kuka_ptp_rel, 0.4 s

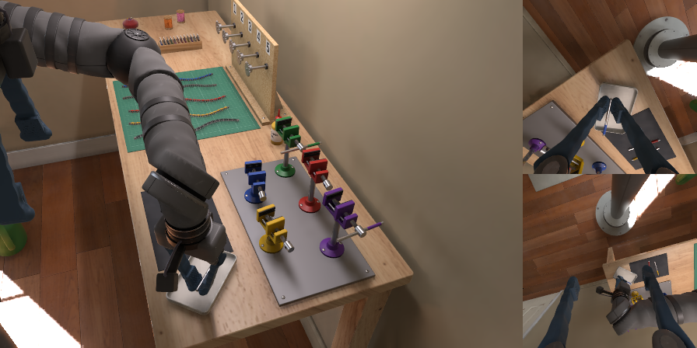R joints 111 34 -75 125 -104 125 -135, 327 -94 364, 0 0 -100, -14 99 0, 124. L joints 75 8 -90 86 -144 111 -75, 500 -43 50, 4 7 -100, -89 46 0, 4. Camera 540 -472 677, 10 74 -66, 99 -10 4

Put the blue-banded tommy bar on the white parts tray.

L: PTP_REL {A1 -1.82, A2 -0.29, A3 -0.76, A4 -1.29, A5 -0.73, A6 -1.98, A7 0.40}
L: GRIP(0.1)
